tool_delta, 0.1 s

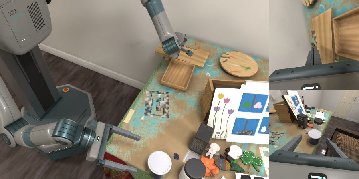R 5 734 312, 89 44 -10, -12 2 -99, 110. L 276 756 972, 39 55 74, -26 84 -48, 2. Camera 1607, 0 77 64, 100 -1 0

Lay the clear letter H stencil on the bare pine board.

R491497531487493504500 L500533517493500500498
